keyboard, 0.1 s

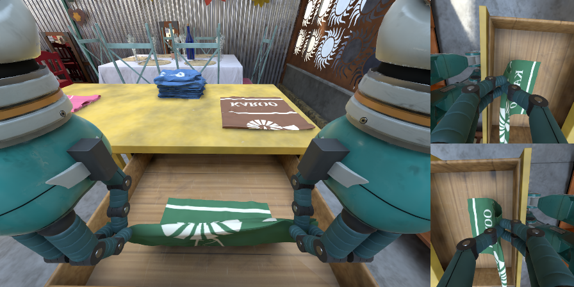R 114 195 79, -2 100 0, 1 0 -100, 0, tips 0 -6 145, 12 4 146, -12 4 146. L -124 193 76, 0 100 -1, 0 1 100, 0, tips 0 6 145, 12 -1 145, -12 -5 147. Base. Head 0 38. Camera 1053, 0 62 79, 100 0 0

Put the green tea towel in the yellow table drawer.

R> f3 s2 L> f3
